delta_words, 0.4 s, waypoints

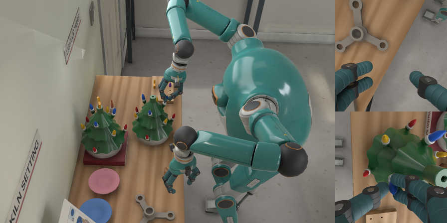R 42 1078 1183, -24 97 -9, -97 -24 -9, 2, tips 0 -11 145, 12 7 147, -12 10 146. L 86 1082 754, 0 100 0, 92 0 40, 48, tips 0 33 146, 12 -32 147, -12 -32 147. Base. Camera 1282, 3 70 71, 100 -4 0

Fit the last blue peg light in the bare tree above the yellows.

R left 3 down 11 near 2 tipaway 1 tipleft 1 close 2t500501499i500499500m500498499 L right 0 ccw 1t500500500i500500500m500500500 B500501500
